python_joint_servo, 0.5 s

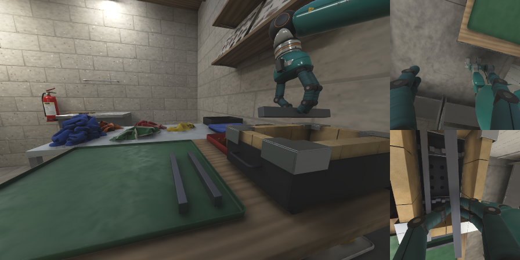R joints 97 99 -73 98 -67 106 29, 387 -439 195, -29 3 -96, -95 9 29, 10, tips 0 -13 145, 12 14 147, -12 14 146. L joints 112 114 -60 125 -56 107 -46, 301 364 303, 0 0 -100, 0 -100 0, 126, tips 0 75 145, 12 -74 147, -12 -74 147. Torso joints 437. Base. Head -26 12. Camera 188 -41 209, 88 -43 -20, -43 -90 0
right.servo_j([1.700, 1.727, -1.266, 1.703, -1.170, 1.850, 0.503])
right.gripper.move(0.010)
right.move_thumb(0.000, -0.013, 0.145)
right.move_index(0.012, 0.014, 0.147)
right.move_middle(-0.012, 0.014, 0.146)
left.servo_j([1.956, 1.985, -1.040, 2.175, -0.970, 1.872, -0.803])
left.gripper.move(0.126)
left.move_thumb(0.000, 0.075, 0.145)
left.move_index(0.012, -0.074, 0.147)
left.move_middle(-0.012, -0.074, 0.147)
torso.move(0.437)
base.move(0.000, 0.000, 0.000)
head.move(-0.449, 0.202)

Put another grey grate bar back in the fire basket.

right.servo_j([1.513, 1.751, -1.347, 1.667, -1.178, 1.705, 0.464])
right.gripper.move(0.000)
right.move_thumb(0.000, 0.018, 0.126)
right.move_index(0.012, -0.015, 0.132)
right.move_middle(-0.012, -0.011, 0.133)
left.servo_j([1.956, 1.988, -1.041, 2.177, -0.970, 1.872, -0.804])
head.move(-0.447, 0.201)
